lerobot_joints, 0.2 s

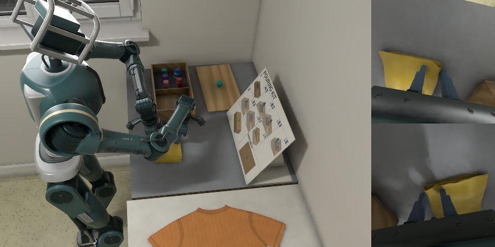R joints 58 -3 -79 57 -113 88 66, 439 58 24, -20 2 -98, -13 -99 1, 30. L joints 58 30 -97 113 44 -79 83, 354 65 24, 19 -3 -98, 12 99 0, 30. Torso joints 461. Base. Camera 206 -1177 1421, 15 68 -72, 98 -21 1
{"right_j1.pos": 58.4, "right_j2.pos": -3.3, "right_j3.pos": -79.3, "right_j4.pos": 56.7, "right_j5.pos": -112.6, "right_j6.pos": 87.6, "right_j7.pos": 65.8, "right_grip.pos": 27, "left_j1.pos": 58.1, "left_j2.pos": 29.6, "left_j3.pos": -97.1, "left_j4.pos": 112.9, "left_j5.pos": 43.8, "left_j6.pos": -79.2, "left_j7.pos": 82.8, "left_grip.pos": 27, "t1.pos": 460.9, "forward.pos": 0.0, "left.pos": 0.0, "turn_left.pos": 0.0}

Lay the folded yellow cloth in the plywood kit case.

{"right_j1.pos": 59.9, "right_j2.pos": -3.0, "right_j3.pos": -78.6, "right_j4.pos": 58.1, "right_j5.pos": -111.8, "right_j6.pos": 89.4, "right_j7.pos": 66.6, "right_grip.pos": 27, "left_j1.pos": 59.1, "left_j2.pos": 31.1, "left_j3.pos": -96.2, "left_j4.pos": 114.9, "left_j5.pos": 45.1, "left_j6.pos": -80.3, "left_j7.pos": 82.4, "left_grip.pos": 27, "t1.pos": 461.0, "forward.pos": 0.0, "left.pos": 0.0, "turn_left.pos": 0.0}
